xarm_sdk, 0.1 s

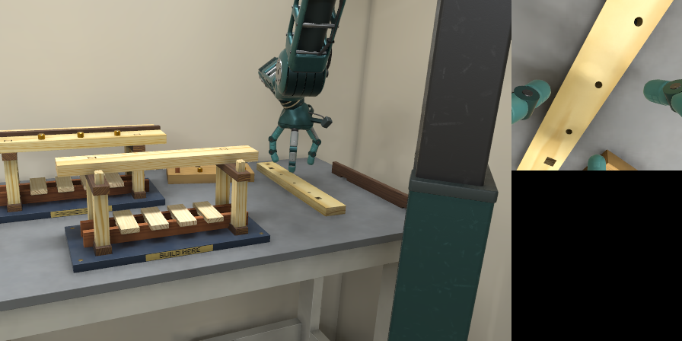R 248 -443 80, 0 0 -100, 72 69 0, 92, tips 0 -54 153, 47 27 152, -47 27 152. Base. Camera -77 783 425, 32 -91 -28, -94 -34 5
arm.set_servo_cartesian([247.8, -443.2, 79.8, 180.0, 0.1, 134.0])
arm.set_gripper_position(527)
arm.move_thumb(0.0, -53.9, 152.6)
arm.move_index(47.0, 27.1, 152.2)
arm.move_middle(-46.9, 27.1, 152.4)
base.move(0.0, 0.0, 0.0)

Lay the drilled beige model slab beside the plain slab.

arm.set_servo_cartesian([248.6, -442.9, 75.8, 180.1, 0.1, 134.2])
arm.set_gripper_position(528)
arm.move_thumb(0.0, -54.0, 152.6)
arm.move_index(46.7, 26.8, 153.0)
arm.move_middle(-46.8, 26.8, 153.2)
base.move(-0.1, 0.0, 0.0)
